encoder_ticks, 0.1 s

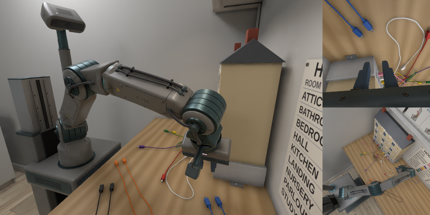R joints 32 46 24 62 13 80 -100, 671 -102 983, 5 50 -86, -99 10 1, 23. Torso joints 435. Base. Camera 680 -521 1268, -31 91 -26, 95 32 -2
2410,2567,2325,2752,2195,2958,907,23,435,0,0,2048

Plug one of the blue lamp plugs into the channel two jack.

2390,2664,2329,2594,2143,3076,816,23,435,0,0,2048
